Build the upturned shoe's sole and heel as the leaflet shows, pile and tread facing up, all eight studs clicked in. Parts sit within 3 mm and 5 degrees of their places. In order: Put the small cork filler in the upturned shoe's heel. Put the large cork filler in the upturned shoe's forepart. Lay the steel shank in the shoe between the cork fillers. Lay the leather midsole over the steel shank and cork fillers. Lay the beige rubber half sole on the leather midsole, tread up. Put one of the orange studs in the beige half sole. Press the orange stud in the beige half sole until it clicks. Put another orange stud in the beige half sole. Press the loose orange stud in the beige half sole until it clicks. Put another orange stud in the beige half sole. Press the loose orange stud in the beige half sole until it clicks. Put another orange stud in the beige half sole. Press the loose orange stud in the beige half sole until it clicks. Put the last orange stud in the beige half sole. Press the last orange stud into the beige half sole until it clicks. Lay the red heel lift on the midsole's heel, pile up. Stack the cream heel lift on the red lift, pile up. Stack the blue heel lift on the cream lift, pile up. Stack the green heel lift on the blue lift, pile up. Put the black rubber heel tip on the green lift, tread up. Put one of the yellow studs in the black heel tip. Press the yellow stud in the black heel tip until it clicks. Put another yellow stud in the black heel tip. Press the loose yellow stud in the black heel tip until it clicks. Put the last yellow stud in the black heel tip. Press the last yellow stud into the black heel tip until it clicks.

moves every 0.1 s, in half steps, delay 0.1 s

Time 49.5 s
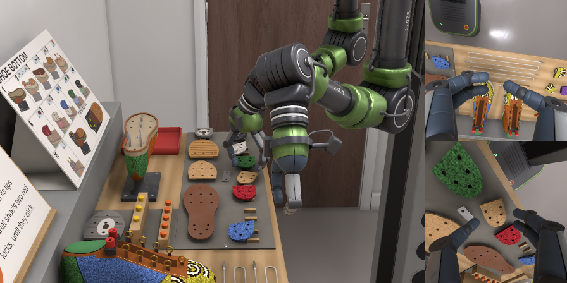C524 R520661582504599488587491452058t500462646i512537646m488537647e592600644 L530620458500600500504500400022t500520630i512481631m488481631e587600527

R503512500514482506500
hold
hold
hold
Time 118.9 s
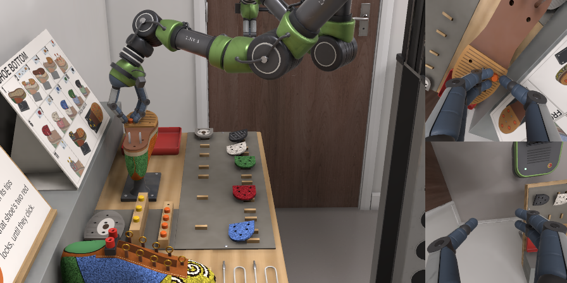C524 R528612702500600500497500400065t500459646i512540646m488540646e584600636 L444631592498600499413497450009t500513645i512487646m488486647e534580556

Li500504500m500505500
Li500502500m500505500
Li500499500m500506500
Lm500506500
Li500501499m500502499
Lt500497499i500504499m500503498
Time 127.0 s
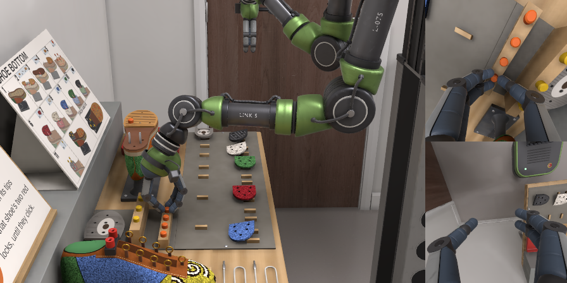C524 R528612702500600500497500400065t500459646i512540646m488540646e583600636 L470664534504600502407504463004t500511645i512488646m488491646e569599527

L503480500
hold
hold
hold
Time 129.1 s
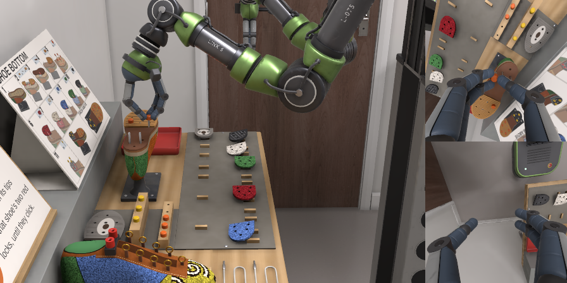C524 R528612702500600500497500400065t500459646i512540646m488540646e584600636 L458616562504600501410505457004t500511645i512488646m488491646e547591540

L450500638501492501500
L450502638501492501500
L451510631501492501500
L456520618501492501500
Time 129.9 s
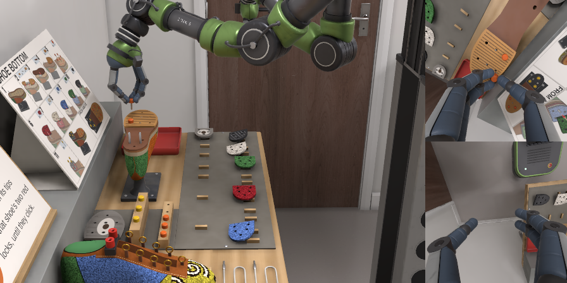C524 R528612703500600500497500400065t500459646i512540646m488540646e584600636 L443621601505600502413505450004t500511645i512488646m488491646e529573561

hold
hold
hold
hold
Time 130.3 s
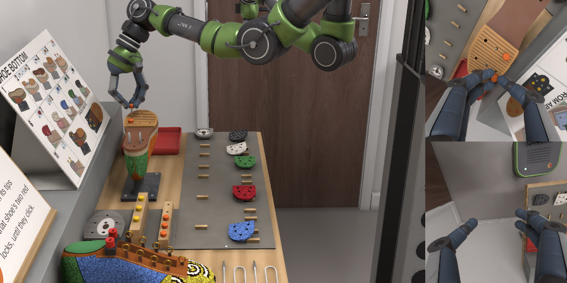C524 R528612702500600500497500400065t500459646i512540646m488540646e584600636 L443624601504600502413504450004t500511645i512488646m488491646e529573561

L501502499504500499500
L500504497507500496500
L500502497509500494500
hold
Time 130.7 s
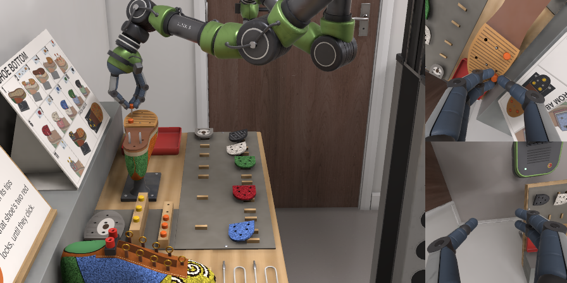C524 R528612702500600500497500400065t500459646i512540646m488540646e584600636 L443625601505600504413506450004t500511645i512488646m488491646e529573561

L501500496
L503504497
L503506497
L503508497
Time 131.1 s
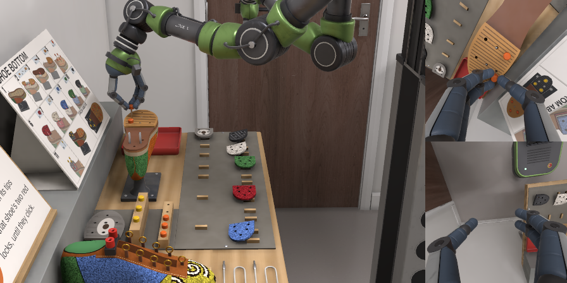C524 R528612702500600500497500400065t500459646i512540646m488540646e584600636 L443625601506600506414509451004t500511645i512488646m488491646e528573561

L503508497
L503508497
L501506499
hold
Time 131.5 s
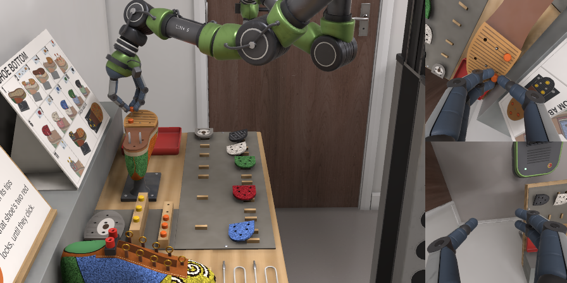C524 R528612702500600500497500400065t500459646i512540646m488540646e584600636 L443627601507600506414509451004t500511645i512488646m488491646e528573560

hold
hold
L503502497497500503500
L503506497494500506500
L503514497493500504500
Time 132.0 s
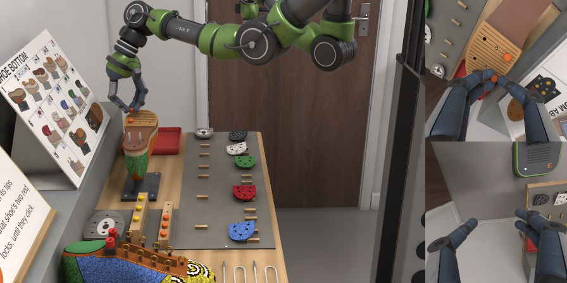C524 R528612702500600500497500400065t500459646i512540646m488540646e584600636 L443627601506600506414508450004t500511645i512488646m488491646e528573561

L503520497493500504500
L503516497
hold
hold
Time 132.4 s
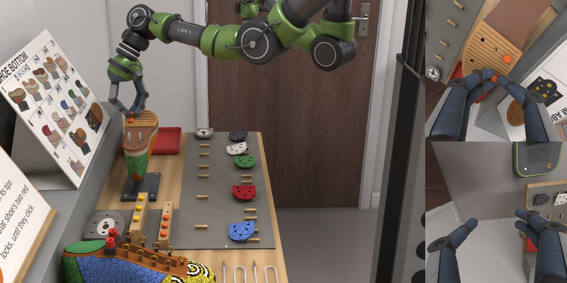C524 R528612702500600500497500400065t500459646i512540646m488540646e584600636 L443630601504600502413505450004t500511645i512488646m488491646e529573561

hold
hold
Lt500499500i500501500m500501500
Lt500501500i500500501m500501500
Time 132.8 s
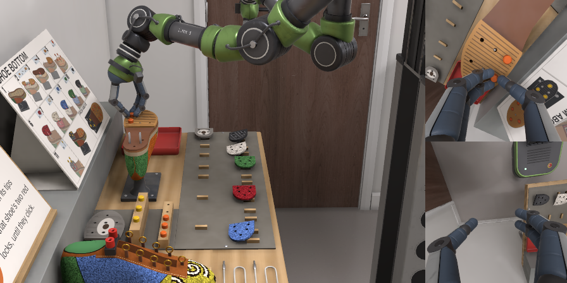C524 R528612702500600500497500400065t500459646i512540646m488540646e584600636 L443631601504600502413504450004t500510645i512488646m488491646e529573561

Lt500502500i500498500m500498500
Lt500503500i500497500m500497500
Lt500504500i500496500m500496500
Lt500503500i500496500
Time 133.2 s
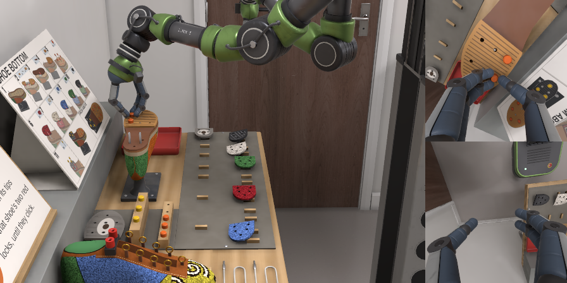C524 R528612702500600500497500400065t500459646i512540646m488540646e584600636 L443630601504600502413504450007t500512645i512487646m488489647e529573561

Li500499500m500497500
Li500501500m500499500
L501496499t500501500
L501494499
L503486500t500501500
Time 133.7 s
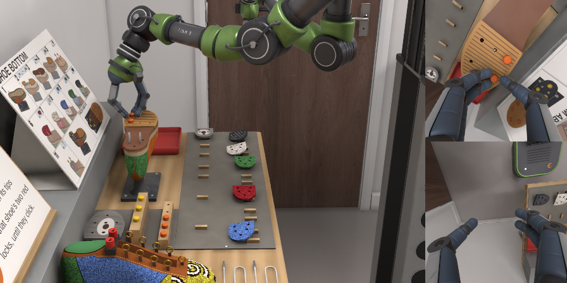C524 R528612702500600500497500400065t500459646i512540646m488540646e584600636 L443631601504600502413504450012t500515645i512485646m488486647e529573561

L508476503t500501500m500499500
L517474509i500499500
L529480513
L531490515m500499500
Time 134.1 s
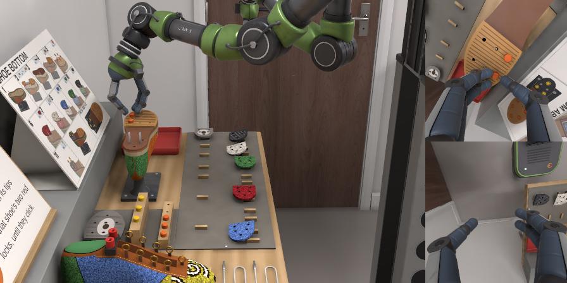C524 R528612702500600500497500400065t500459646i512540646m488540646e584600636 L444628602504600502413504450013t500516645i512485646m488485647e529573562

L522500509
L513510502
L506516500
L504520499
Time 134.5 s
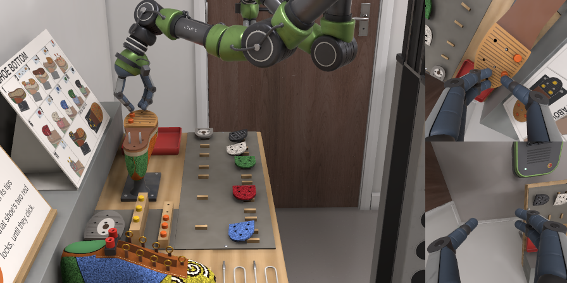C524 R528612702500600500497500400065t500459646i512540646m488540646e584600636 L447627604504600502413504450014t500516645i512485646m488485647e532575562

L504522499
L504524499501500499500t500502501
Lt500503502
L504512499
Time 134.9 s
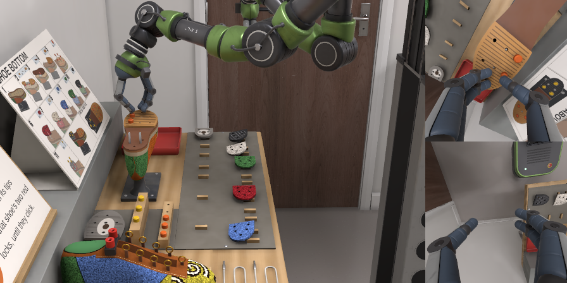C524 R528612702500600500497500400065t500459646i512540646m488540646e584600636 L447628604503600502413503450013t500514644i512485646m488485647e531574562

L507500499t500504503
L501490496t500505503
L492488491t500505503
L483490486
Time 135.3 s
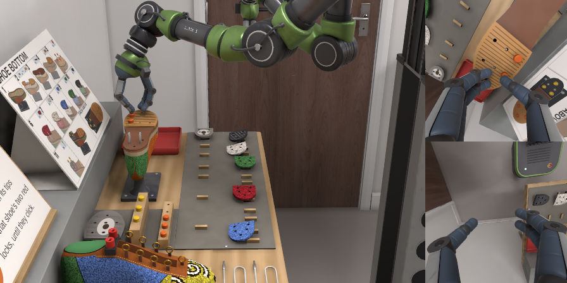C524 R528612702500600500497500400065t500459646i512540646m488540646e584600636 L447628604503600502413504450014t500515645i512485646m488485647e531575562

L478496483t500502501
L482506484499500504500t500499499
L490520490494500511500t500498499
L499524496494500514500t500498499
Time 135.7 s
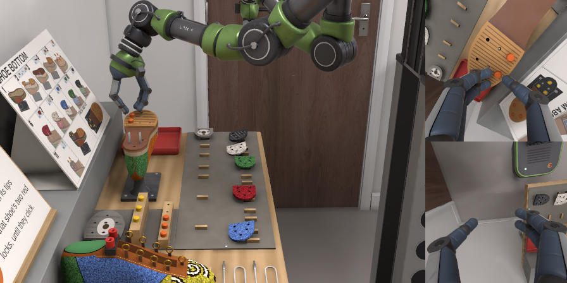C524 R528612702500600500497500400065t500459646i512540646m488540646e584600636 L444628602504600502413504450017t500519647i512485646m488485647e529573562

hold
L501508499497500506500
hold
hold
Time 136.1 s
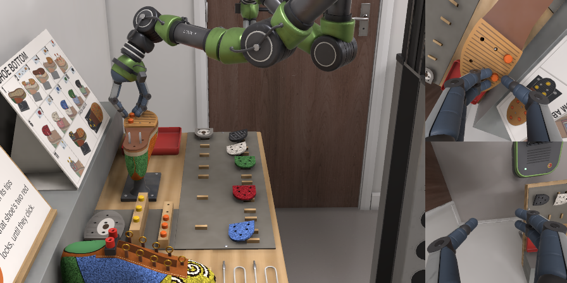C524 R528612702500600500497500400065t500459646i512540646m488540646e584600636 L443631602498600499413498450015t500517646i512485646m488484647e531575562

hold
Lt500495500i500504500m500504500
Lt500494500i500505500m500505500
Lt500494500
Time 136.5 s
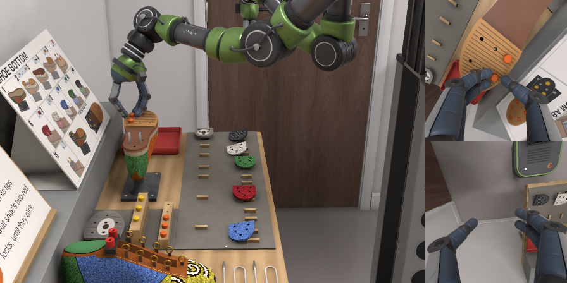C524 R528612702500600500497500400065t500459646i512540646m488540646e584600636 L443631602498600499413497450013t500515646i512486647m488484647e531574562

Lt500494500i500505500m500506500
Lt500499500i500500499m500506500
Lm500506500
Lt500500499i500500499m500506499
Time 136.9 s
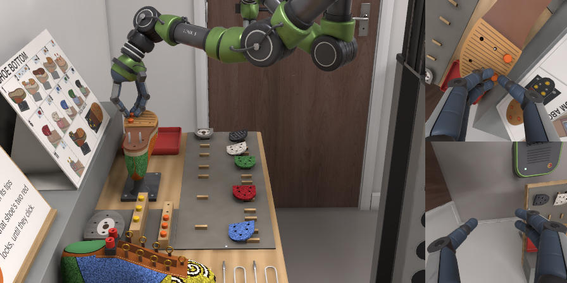C524 R528612702500600500497500400065t500459646i512540646m488540646e584600636 L443630602498600499413497450005t500511646i512487647m488490647e531574562

Lt500496498i500503499m500502499
Lt500493498i500505499m500503498
L503500497i500504499
L503498497
L503496497t500496498i500504499
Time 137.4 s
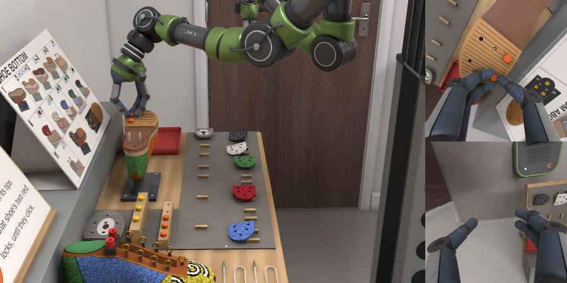C524 R528612702500600500497500400065t500459646i512540646m488540646e584600636 L443631602498600499413497450002t500509646i512487647m488493646e531574562

L504494499
hold
hold
L503496497
hold
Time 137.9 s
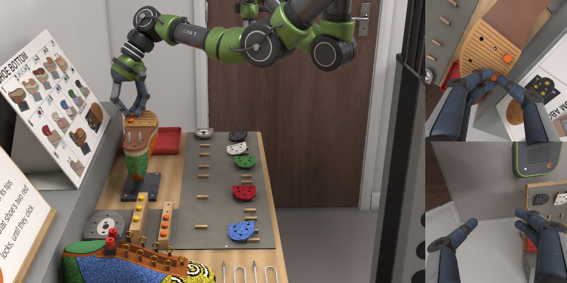C524 R528612702500600500497500400065t500459646i512540646m488540646e584600636 L443630602498600499413497450002t500509645i512488647m488493646e531574562

Li500504499
hold
Lt500498500i500502499
Lt500501500i500499500
L503498497t500502500i500498500m500498500
Lt500503500i500497500m500497500
Lt500504500i500496500m500495500
Lt500504500i500496500m500495500
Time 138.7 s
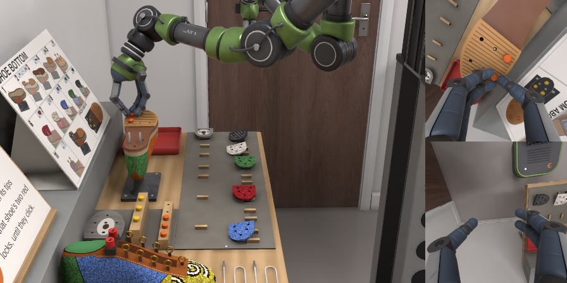C524 R528612702500600500497500400065t500459646i512540646m488540646e584600636 L443630602498600499413497450003t500510645i512487647m488492645e531574562

Lt500504500i500498500m500495501
Lt500503500m500496501
Lm500497501
hold
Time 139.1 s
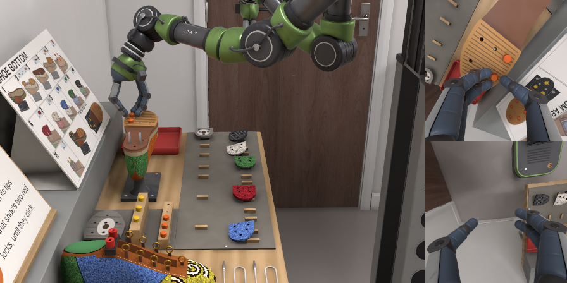C524 R528612702500600500497500400065t500459646i512540646m488540646e584600636 L443630602498600499413497450013t500516645i512484647m488486646e531575562

L503480497t500501500m500498500
L503450494
L512434472m500499500
L527440433501504499500
L540462395
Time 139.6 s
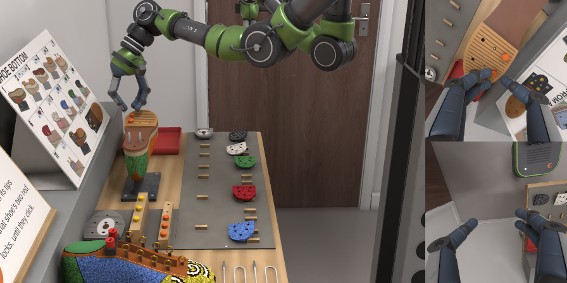C524 R528612702500600500497500400065t500459646i512540646m488540646e584600636 L443625601498600499413497450015t500516645i512484647m488485646e531575561

L549480369500506497500
L553492359501506496500
L556498357501506496500
L556502357501506496500
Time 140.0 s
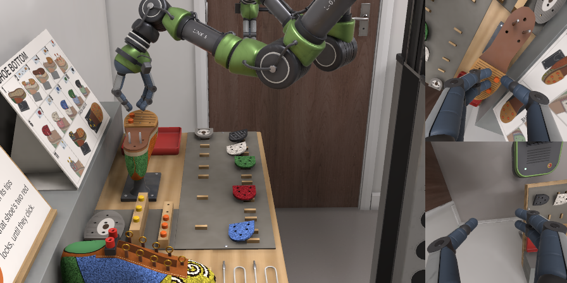C524 R528612702500600500497500400065t500459646i512540646m488540646e584600636 L450620583499600499412498452015t500516645i512484647m488485646e540585550

L555502358500506497500
L555502358500506497500
L555502358500506497500
L555504358500506497500
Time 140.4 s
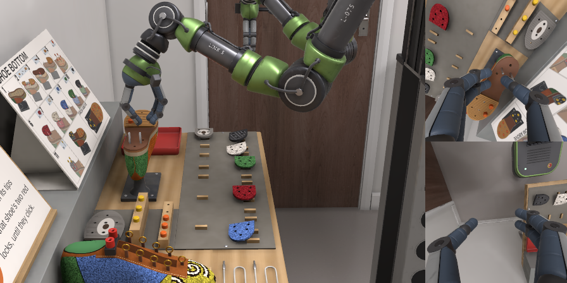C524 R528612702500600500497500400065t500459646i512540646m488540646e584600636 L459620561500600501410500455015t500516645i512484647m488485646e550593538

L555508358500508497500
L547530371500508497500
L537564392500506497500
L525600420500506497500
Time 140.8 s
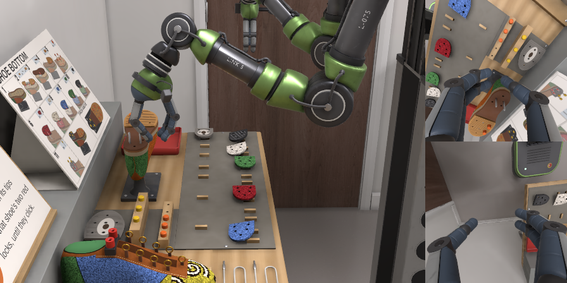C524 R528612702500600500497500400065t500459646i512540646m488540646e584600636 L467622538502600501409502459015t500516645i512484647m488485646e561597529

L514626445500504497500
L508638465501504499500
L505642476
L505630485500502500500
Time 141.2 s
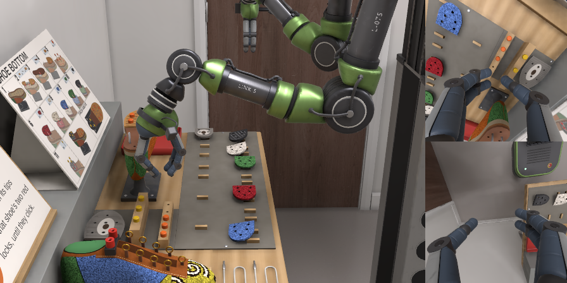C524 R528612702500600500497500400065t500459646i512540646m488540646e584600636 L470639528504600501408504462015t500516645i512484647m488485646e569599526

L503608492
L501572496
L501540499
hold
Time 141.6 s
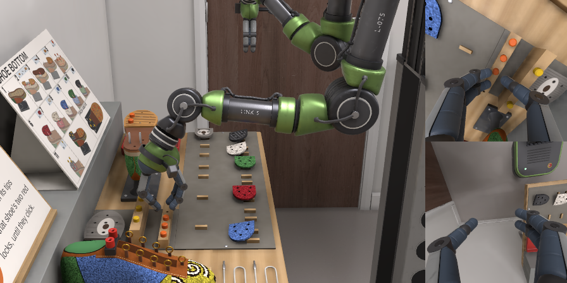C524 R528612702500600500497500400065t500459646i512540646m488540646e584600636 L470658526504600502407505462015t500516645i512484647m488485646e570599526

hold
hold
hold
L501506499
L503516497
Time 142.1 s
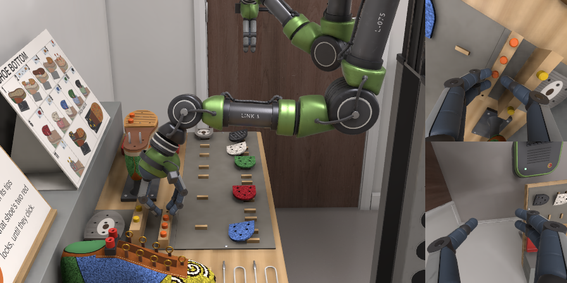C524 R528612702500600500497500400065t500459646i512540646m488540646e584600636 L470660526504600501407504462015t500516645i512484647m488485646e570599526

L503522497
L503522497
L501516499
L501508499
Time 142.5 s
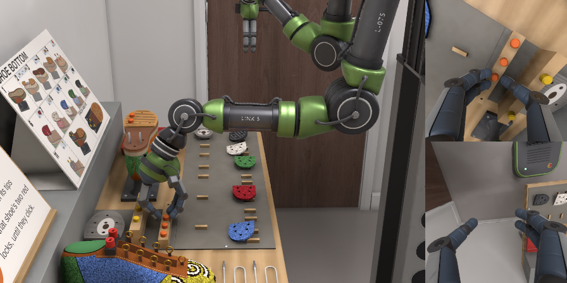C524 R528612702500600500497500400065t500459646i512540646m488540646e584600636 L470663525504600501407504462015t500516645i512484647m488485646e570599526

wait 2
Lm500500501
hold
Lt500496500i500505500m500504501
hold
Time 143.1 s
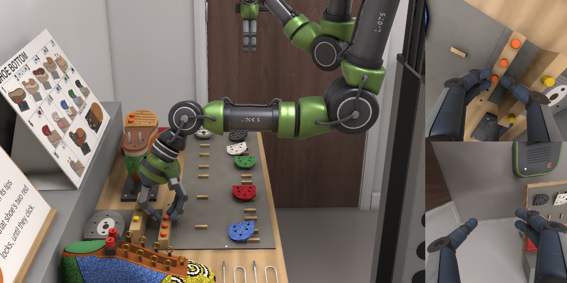C524 R528612702500600500497500400065t500459646i512540646m488540646e584600636 L470664525504600502407504462015t500516645i512484647m488484646e570599526

Lt500496500i500505500m500505500
Lt500496500i500505500m500506500
L501504499500500500500t500496500i500505500m500506499
Lt500498500i500505500m500506500
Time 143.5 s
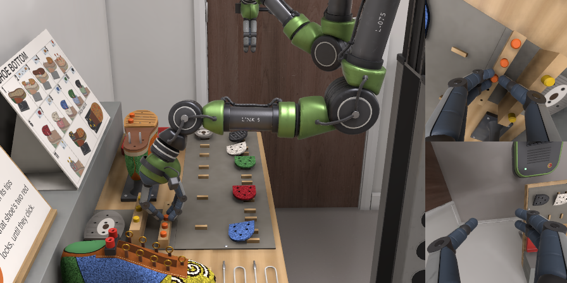C524 R528612702500600500497500400065t500459646i512540646m488540646e583600636 L470664526504600502407504463007t500512645i512489647m488486647e570599526

Lt500501500i500506500m500506500
Lt500497499i500503499m500502499
L501506499t500495498i500503498m500503498
Lm500502498
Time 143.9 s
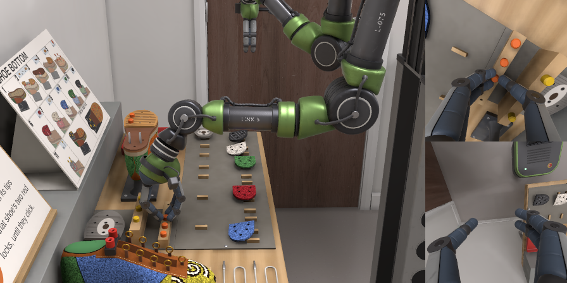C524 R528612702500600500497500400065t500459646i512540646m488540646e583600636 L470663526504600502407505463005t500513646i512492647m488489648e570599526

L501502499t500494498i500503499m500503499
L503498500
L503492500m500504499
L504484499
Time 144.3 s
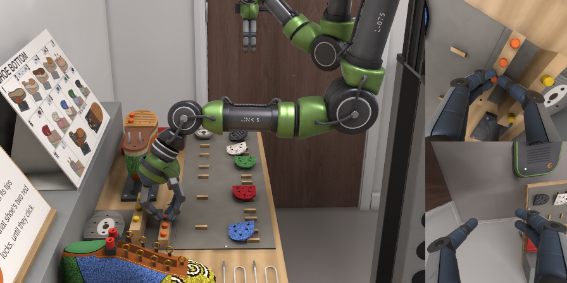C524 R528612702500600500497500400065t500459646i512540646m488540646e583600636 L470664525504600502407504463003t500511645i512492647m488489647e570599526

L504480499
hold
hold
L500496500
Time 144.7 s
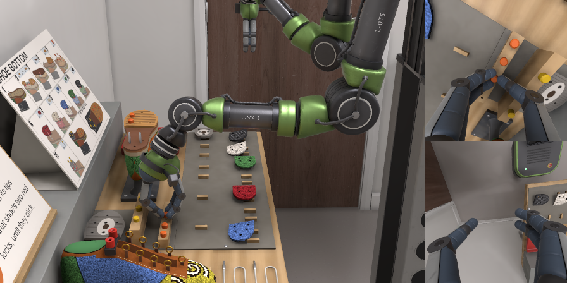C524 R528612702500600500497500400065t500459646i512540646m488540646e584600636 L470661525504600502407504463003t500510645i512492647m488489647e571599526

L500498500
hold
hold
hold
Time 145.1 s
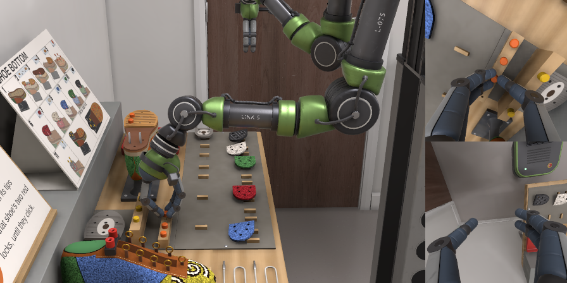C524 R528612702500600500497500400065t500459646i512540646m488540646e584600636 L470661525504600502407504463003t500510645i512492647m488489647e570599526

L501474499
L501448499
L501410499
L503386500
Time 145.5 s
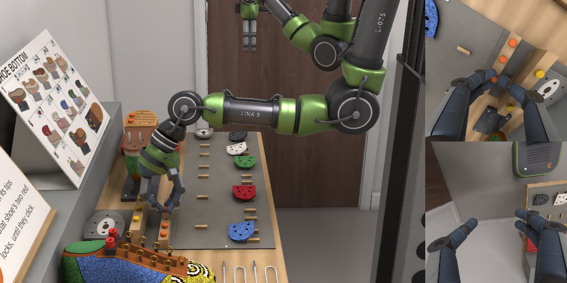C524 R528612702500600500497500400065t500459646i512540646m488540646e584600636 L470657525504600502407504463003t500510645i512492647m488489647e571599526

L501366499
L503360500
L501358507
L500362520
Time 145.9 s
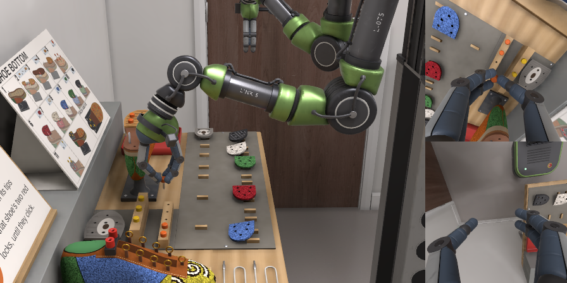C524 R528612702500600500497500400065t500459646i512540646m488540646e584600636 L470636525503600502407504462003t500510645i512492647m488489647e569599526

L492382549501498499500
L486406580501496499500
L480440611501494499500
L477468628500492500500
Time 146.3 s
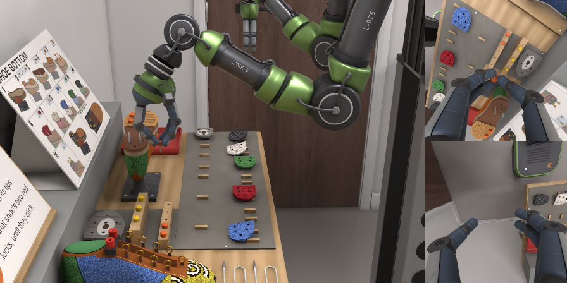C524 R528612702500600500497500400065t500459646i512540646m488540646e584600636 L468618534504600502408504461003t500510645i512492647m488489647e562598528

L474488637500492500500
L474498640500492500500
L474500640500492500500
L475500638500490500500
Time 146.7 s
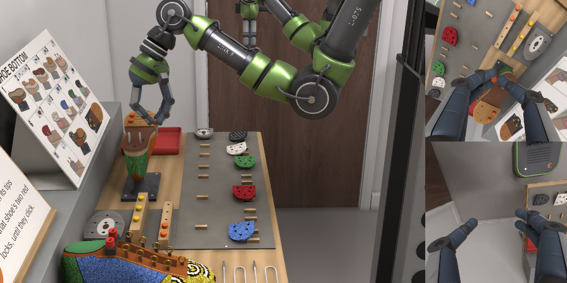C524 R528612702500600500497500400065t500459646i512540646m488540646e584600636 L464616555504600502410504457003t500510645i512492647m488489647e553595535

L475500638500490500500
L475500638501492501500
L477510631503492500500
L480524617
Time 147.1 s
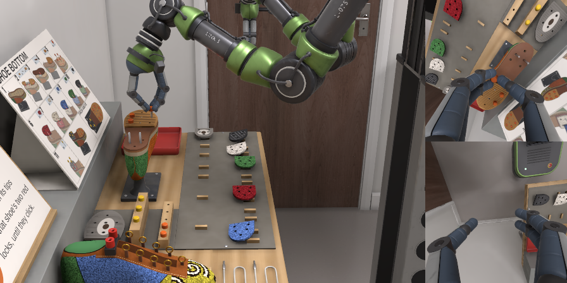C524 R528612702500600500497500400065t500459646i512540646m488540646e584600636 L459616578504600502412504453003t500510645i512492647m488489647e545589545

L487538582501494501500
L494546545
L498536516501498501500
hold
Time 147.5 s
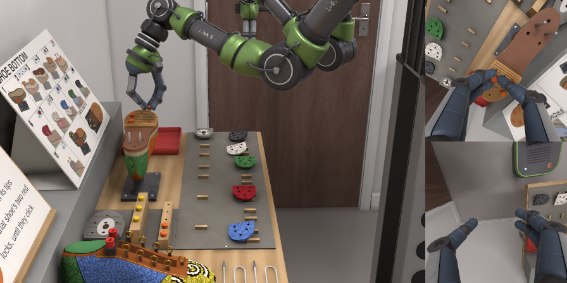C524 R528612702500600500497500400065t500459646i512540646m488540646e584600636 L456622591504600502413504450003t500510645i512492647m488489647e541585553

hold
L503502497
hold
hold
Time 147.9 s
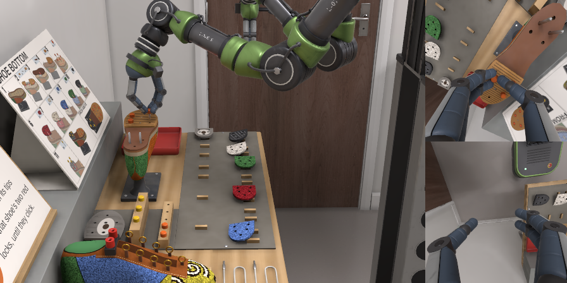C524 R528612702500600500497500400065t500459646i512540646m488540646e584600636 L456624591504600503413504450003t500510645i512492647m488489647e541585553

hold
L503500494506500497500
L503502494510500496500
L502502493510500496500
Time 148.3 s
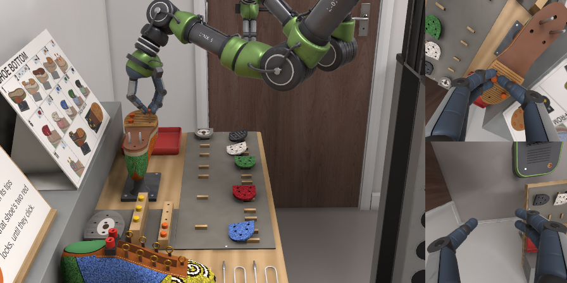C524 R528612702500600500497500400065t500459646i512540646m488540646e584600636 L457624591504600504413506450003t500510645i512492647m488489647e541585553

hold
L503498497503500497500
hold
hold
